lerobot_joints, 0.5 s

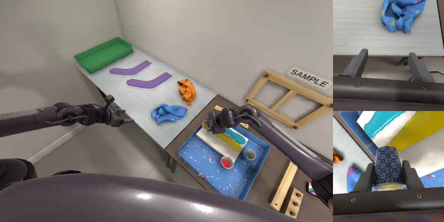R joints 38 41 -57 91 -55 -37 -1, 530 -152 101, 34 17 -92, -87 -32 -38, 48. L joints 57 87 -95 115 -15 -4 69, 458 292 171, 54 -39 -75, -59 -80 0, 72. Torso joints 905. Base. Camera 126 15 765, 56 11 -82, 19 -98 0
{"right_j1.pos": 38.2, "right_j2.pos": 41.5, "right_j3.pos": -57.2, "right_j4.pos": 91.2, "right_j5.pos": -55.4, "right_j6.pos": -36.8, "right_j7.pos": -1.3, "right_grip.pos": 43, "left_j1.pos": 56.6, "left_j2.pos": 87.0, "left_j3.pos": -94.7, "left_j4.pos": 115.0, "left_j5.pos": -14.6, "left_j6.pos": -3.7, "left_j7.pos": 68.7, "left_grip.pos": 65, "t1.pos": 905.0, "forward.pos": 0.0, "left.pos": 0.0, "turn_left.pos": 0.0}

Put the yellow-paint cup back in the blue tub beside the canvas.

{"right_j1.pos": 17.7, "right_j2.pos": 44.9, "right_j3.pos": -53.1, "right_j4.pos": 107.9, "right_j5.pos": -25.5, "right_j6.pos": -55.0, "right_j7.pos": 35.8, "right_grip.pos": 39, "left_j1.pos": 56.6, "left_j2.pos": 86.8, "left_j3.pos": -94.8, "left_j4.pos": 114.7, "left_j5.pos": -14.6, "left_j6.pos": -3.7, "left_j7.pos": 68.7, "left_grip.pos": 65, "t1.pos": 906.0, "forward.pos": 0.1, "left.pos": 0.0, "turn_left.pos": 0.0}
